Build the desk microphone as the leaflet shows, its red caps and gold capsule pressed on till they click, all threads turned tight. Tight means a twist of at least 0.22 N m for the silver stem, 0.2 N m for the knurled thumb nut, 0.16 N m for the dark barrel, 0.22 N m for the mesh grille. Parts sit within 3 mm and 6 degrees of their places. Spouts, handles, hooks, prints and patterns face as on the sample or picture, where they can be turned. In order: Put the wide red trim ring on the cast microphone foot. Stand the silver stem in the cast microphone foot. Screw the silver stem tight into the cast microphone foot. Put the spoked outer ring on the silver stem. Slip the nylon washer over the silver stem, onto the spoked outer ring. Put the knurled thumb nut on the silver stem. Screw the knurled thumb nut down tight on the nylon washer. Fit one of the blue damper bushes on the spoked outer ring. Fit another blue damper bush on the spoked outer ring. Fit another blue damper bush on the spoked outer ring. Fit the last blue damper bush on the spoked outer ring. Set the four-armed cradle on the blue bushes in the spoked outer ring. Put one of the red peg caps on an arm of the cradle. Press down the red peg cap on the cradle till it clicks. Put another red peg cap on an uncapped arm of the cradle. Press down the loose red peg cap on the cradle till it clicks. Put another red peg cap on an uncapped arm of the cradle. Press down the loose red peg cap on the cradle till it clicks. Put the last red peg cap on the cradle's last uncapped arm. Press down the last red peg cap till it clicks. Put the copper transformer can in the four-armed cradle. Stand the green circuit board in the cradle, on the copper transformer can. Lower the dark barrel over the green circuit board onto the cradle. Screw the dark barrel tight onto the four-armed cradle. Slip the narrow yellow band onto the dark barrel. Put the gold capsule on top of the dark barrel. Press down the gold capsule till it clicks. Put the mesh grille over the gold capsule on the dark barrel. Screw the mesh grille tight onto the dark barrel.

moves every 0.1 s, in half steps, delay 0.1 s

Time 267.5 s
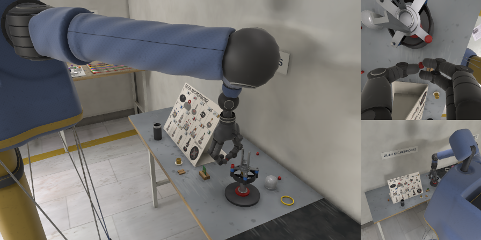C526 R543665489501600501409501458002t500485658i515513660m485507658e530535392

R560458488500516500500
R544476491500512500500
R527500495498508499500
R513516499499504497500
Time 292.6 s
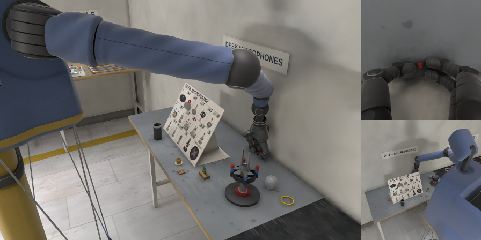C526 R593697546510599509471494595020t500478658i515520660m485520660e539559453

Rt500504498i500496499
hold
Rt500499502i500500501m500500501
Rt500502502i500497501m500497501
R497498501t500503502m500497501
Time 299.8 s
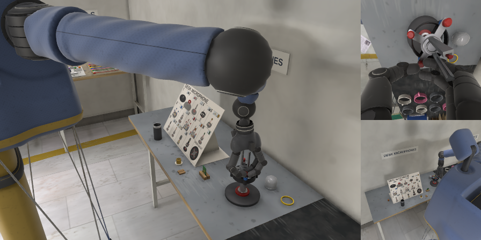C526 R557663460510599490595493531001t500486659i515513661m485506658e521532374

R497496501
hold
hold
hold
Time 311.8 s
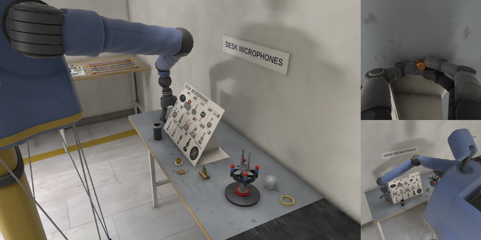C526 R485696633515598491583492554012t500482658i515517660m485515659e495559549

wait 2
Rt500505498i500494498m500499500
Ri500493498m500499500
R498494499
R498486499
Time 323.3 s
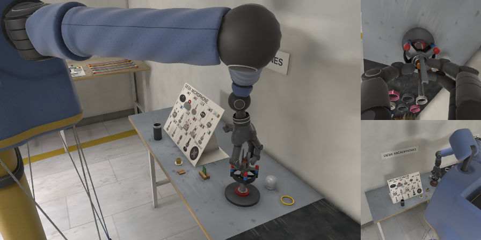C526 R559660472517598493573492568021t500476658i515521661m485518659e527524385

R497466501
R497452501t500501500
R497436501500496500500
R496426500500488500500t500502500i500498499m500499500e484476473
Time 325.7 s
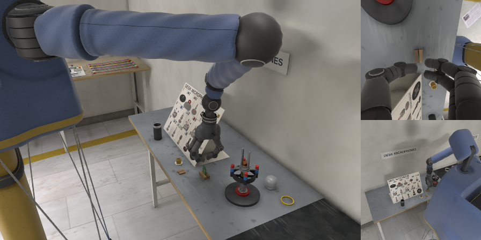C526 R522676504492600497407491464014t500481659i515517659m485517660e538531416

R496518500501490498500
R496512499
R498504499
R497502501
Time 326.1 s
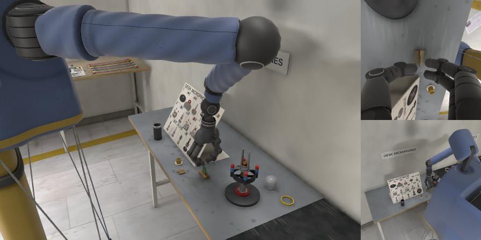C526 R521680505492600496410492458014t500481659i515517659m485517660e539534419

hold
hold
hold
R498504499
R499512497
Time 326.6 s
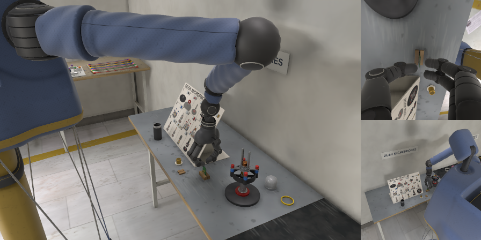C526 R521680505493600496410492458014t500481659i515517659m485517660e539534419

R497522497
R498528499500502500500
R498528499
R497520501
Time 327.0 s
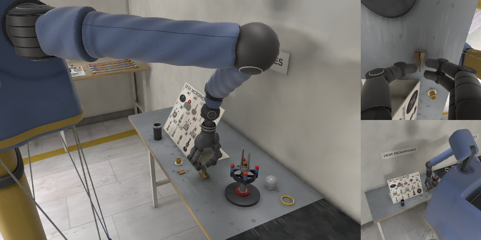C526 R522686504492600496409491459014t500481659i515517659m485517660e539537420

R496512500
R497506501
hold
hold
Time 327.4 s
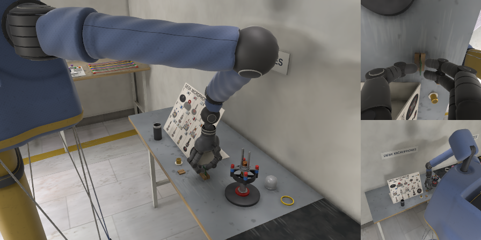C526 R522689504492600496409491459014t500481659i515517659m485517660e539539421

Rt500504499i500497500m500496500
Rt500505499i500496500m500495500
Rt500505500i500496501
Rt500504500i500496500m500495500
Rt500503500i500495500m500495500
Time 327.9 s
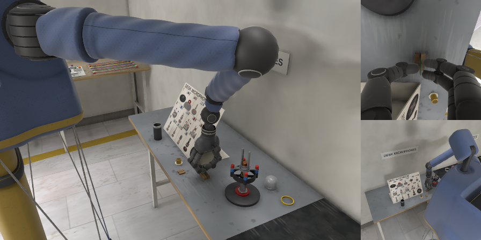C526 R522689504492600496409492459006t500485658i515514660m485513660e539539421

Rt500504500i500495500m500495500
Rt500504500i500495500m500496500
Rt500500499i500500499m500500499
Rt500501497i500499498m500498498
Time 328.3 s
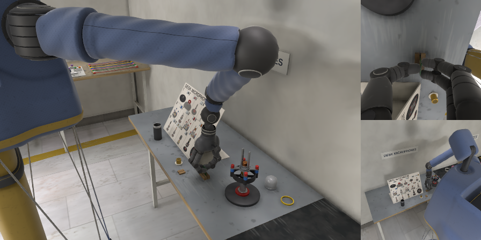C526 R522689504492600496409492459000t500488659i515510661m485509661e539539421

Rt500503496i500498497m500497497
Rm500497498
Rt500504498i500497499m500497499
R498488499
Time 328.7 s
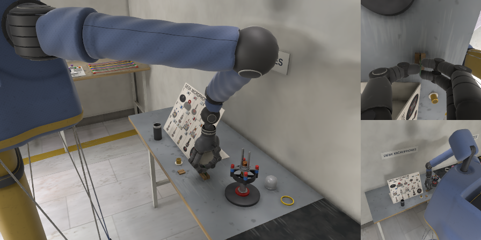C526 R522689504492600496409492459000t500488657i515510659m485509659e539539421

R498476499t500503499
R498458499498500499500
R498442499496498499500
R504422495494494498500
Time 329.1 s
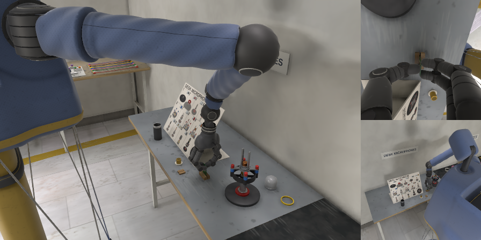C526 R522685504493600496409492459000t500488658i515509659m485508659e539537419

R512406490493492495500e499444487
R523398479493492495500e494436481
R535400470491490497500e493440474
R545408459491490497500e488446468
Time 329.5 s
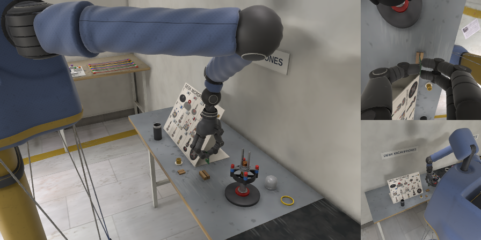C526 R525666502496600493411493455000t500488658i515509659m485508659e538526416

R553410454491490497500
R557416449491490497500
R557418449489490496500
R559418450489490494500
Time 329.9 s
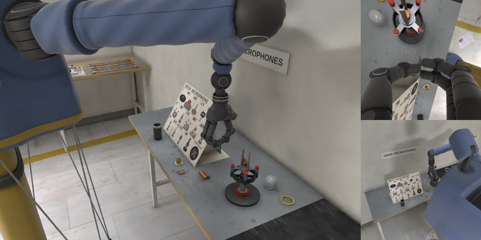C526 R536648492499599487415492449000t500488658i515509659m485508659e535515407

R559418451491490495500e482458468
R554424452491492495500
R549434454491492495500
R543462460493492495500e490476488
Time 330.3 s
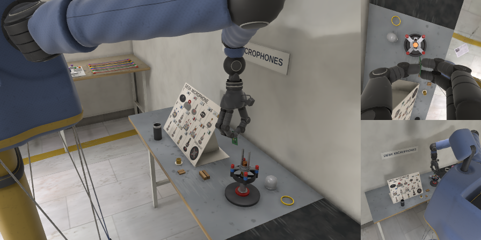C526 R548632481503598482418492443000t500488658i515509659m485508659e531506399

R535492468493494495500e496474500
R521516482495496496500e501486509
R507526494
R498522499
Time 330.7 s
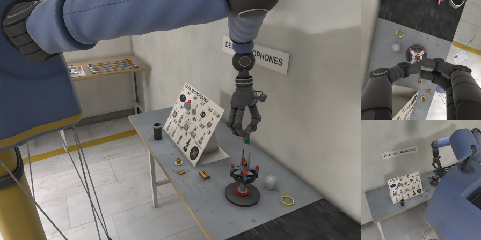C526 R556629474507597478420492440000t500488658i515509659m485508659e530501397

R496514500
R496508500
hold
R497498501
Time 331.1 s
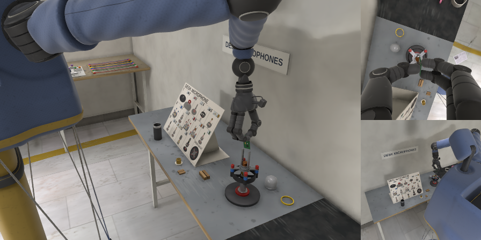C526 R556633474507597478420492440000t500488658i515509659m485508659e530503398

hold
hold
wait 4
R496500500
R496504500500498500500
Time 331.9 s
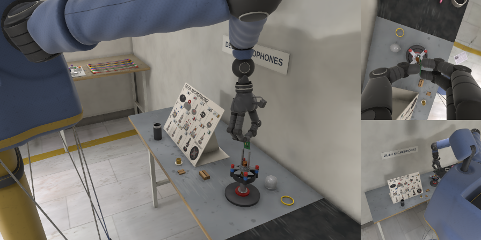C526 R556633474507597478420492440000t500488658i515509659m485508659e531503398

R496506500
R495506502
R494504504502500501500
R494502504504500501500
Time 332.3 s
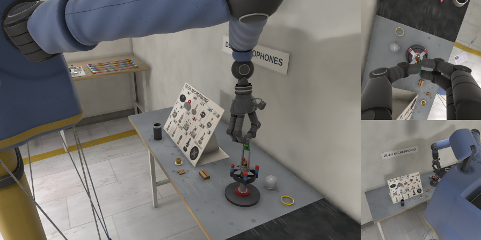C526 R556635474507597478421492439000t500488658i515509659m485508659e531504399

R496500500507500505500
R499500497514500509500
R502500494520500514500
R503502491520500516500
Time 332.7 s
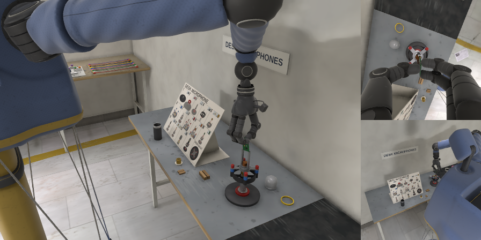C526 R556636474502599485421493439000t500488658i515509659m485509660e529506394

R503504493517500513500
R502506494512500509500
R501508498507500505500
R498504499504500501500
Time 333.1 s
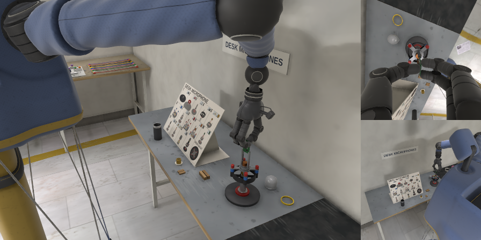C526 R557638473494600495422492438000t500488658i515509659m485508660e526510385

hold
hold
hold
R497500501
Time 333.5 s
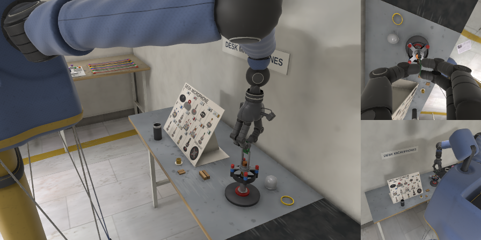C526 R557639473494600497422493438000t500488658i515509659m485508660e525511384

R497506501e504498508
R497512501
R497514501
R496516500
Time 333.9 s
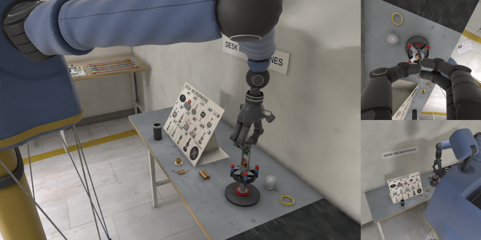C526 R557641473493600496422493438000t500488658i515509659m485508660e526510385

R496516500
R496512500
R497506501
hold
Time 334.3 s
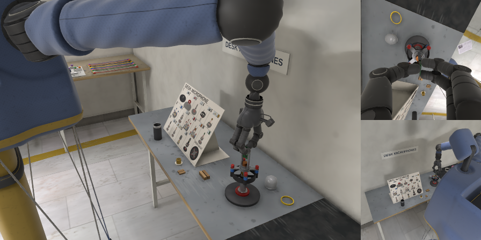C526 R557644473493600496422493438000t500488658i515509659m485508659e526512385

hold
Rt500503499
Rt500501500i500499500m500499500
Rt500499500i500501500m500501500
Rt500498500i500502500m500502500
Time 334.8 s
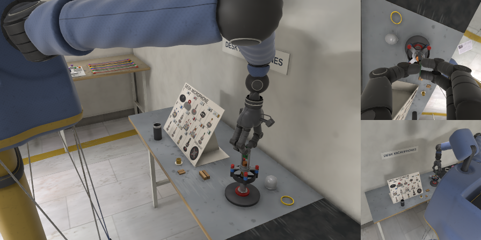C526 R557644473494600497422493438000t500488658i515509659m485508659e526512385

Rt500496500i500504500m500504500
Rt500496500i500505500m500505500
Ri500505501
Rm500505501
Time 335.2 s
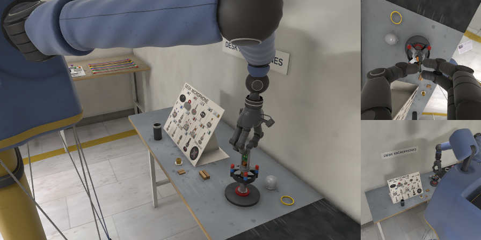C526 R557645473494600497422493438007t500484658i515513659m485512659e526512385

Rt500499500i500502501
hold
hold
R497488501
R498480499i500501500
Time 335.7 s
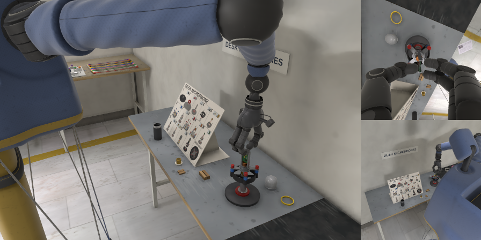C526 R557645473494600497422493438011t500483658i515516660m485516660e526512385

R496470500
R496466500
R497470501
R497478501
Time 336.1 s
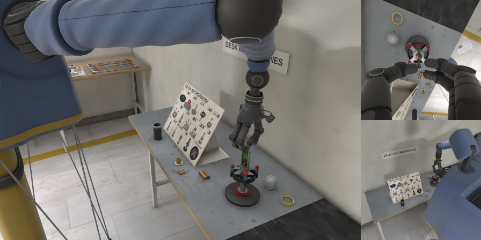C526 R557640473494600497422493438012t500482658i515516660m485516660e525511384

R497488501
hold
hold
hold
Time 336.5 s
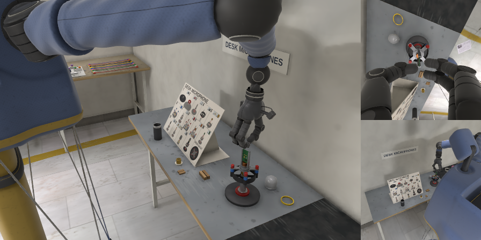C526 R557637473494600497422493438012t500482658i515517660m485516660e525510383

Rt500497503i500503503m500503503
Rt500482515i500518514m500518514
Rt500458521i500545521m500545521
Rt500440516i500560515m500560515
Rt500449505i500553504m500553504
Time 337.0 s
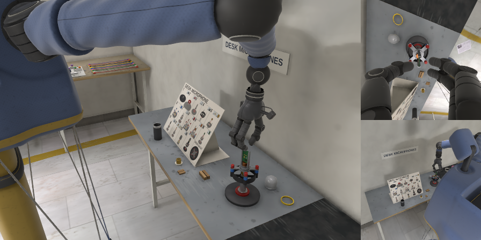C526 R557637473494600497422493438050t500464673i515536675m485536675e525510383

Rt500469498i500531497m500531497
Rt500485496i500514497m500514497
hold
hold
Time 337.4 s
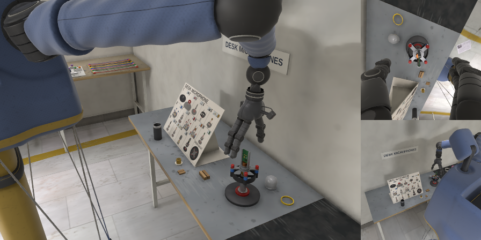C526 R557637473494600497422493438152t500412678i515588679m485588679e525510383

R496482500t500507499i500492499m500492499
R495466502t500512500i500488500m500489500
R490448509t500512499i500489499m500489499e496482499
R482438521t500509500i500489500m500489500e499474508
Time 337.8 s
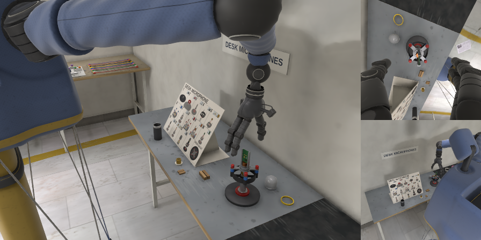C526 R557634473494600497422493438143t500416677i515582679m485582679e524509383

R464440546t500506500i500489500m500489500e506472519
R445456567498500499500t500505500i500488500m500488500e516478538
R433480584t500505500i500489500m500489500e525484554
R429504589500500500500t500507500i500489500m500489500e529492566
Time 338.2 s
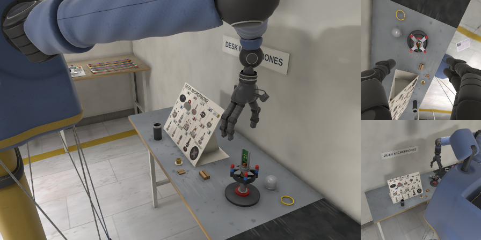C526 R551623481494600497422494438119t500426677i515568678m485568678e525503387

R429516589t500508500i500488500m500488500e529496571
R427516586t500509500i500488500m500488500e529500572
R427518586503500499500t500509500i500488500m500488500e527504576
R427516586t500509500i500488500m500488500e526506586
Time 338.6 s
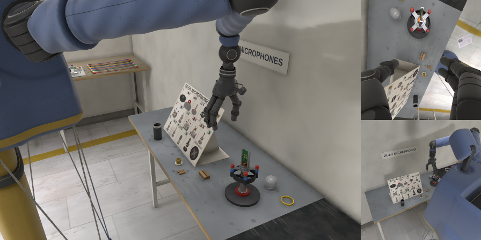C526 R536626500495600496422494438096t500435677i515554678m485554678e532501403

R427516586t500509500i500488500m500488500e523506592
R429516587t500509500i500495500m500495500e521508593
R427518586t500509500i500495500m500495500e518512594
R429516587503500499500t500511500e515514597
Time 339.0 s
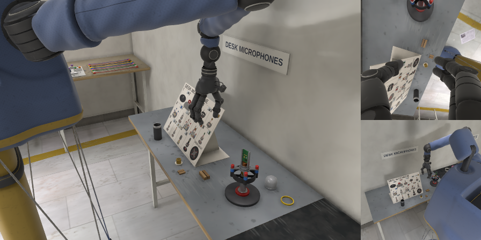C526 R522630518496600497422494438072t500446677i515541678m485541678e537501423

R429518587t500506500i500499500m500499500e512514600
R429518587t500503499i500496499m500496499
R427516586t500503500i500499500m500499500
R427516586501500498500t500503500i500498500m500498500e501520607
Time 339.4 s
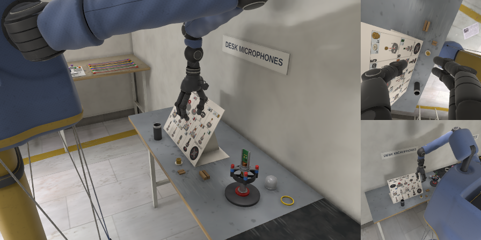C526 R507634537496600497422495438061t500455677i515539678m485539678e540503446

R427518586t500506500i500497500m500497500e496516609
R429518589t500501500i500499500m500500499e489516609
R429518587t500501500i500501500m500501500e484520605
R429516587503500499500i500502500m500502500
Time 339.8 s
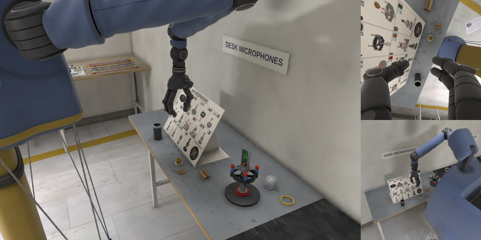C526 R493638555497600497422496438054t500460677i515536678m485536678e538506471

R429516587
R430518585
R430524585e469530600
R431530581503498499500e463530599
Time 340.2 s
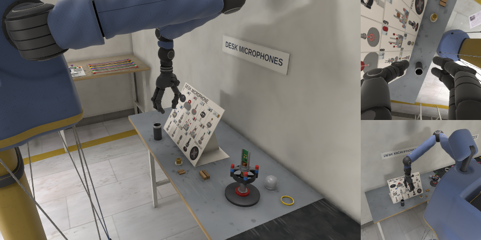C526 R480642571497600497422496438056t500459677i515538678m485538678e533511494

R443546568e467540584
R454560553503500499500
R470564534
R483558517
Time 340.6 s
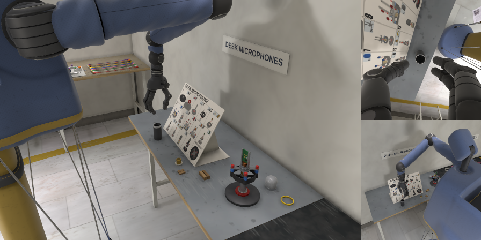C526 R466652588498600498422497437056t500459677i515538678m485538678e526519513

R493548506
R495536502501500498500
R496524500
R496514500
